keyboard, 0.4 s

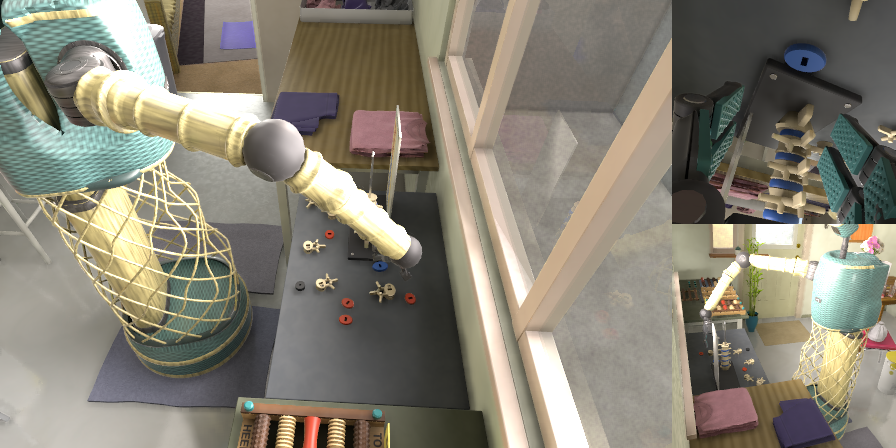R 170 1040 877, -6 76 64, -100 -1 -8, 73. Base. Camera 1171, 0 72 69, 100 0 0

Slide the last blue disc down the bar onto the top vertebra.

> a9 f51 w11 q5
